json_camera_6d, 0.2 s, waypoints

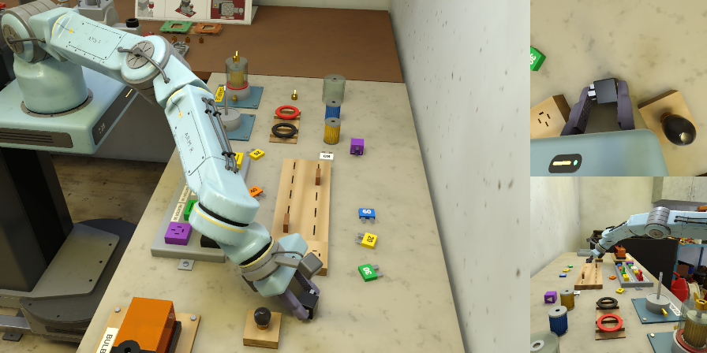R 54 200 732, 58 78 25, -42 55 -72, 36. Camera 620, 0 -79 -61
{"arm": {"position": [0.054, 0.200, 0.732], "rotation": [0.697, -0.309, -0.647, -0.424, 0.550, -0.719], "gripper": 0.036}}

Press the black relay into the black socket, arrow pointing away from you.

{"arm": {"position": [0.050, 0.173, 0.725], "rotation": [0.694, -0.315, -0.648, -0.422, 0.552, -0.720], "gripper": 0.030}}
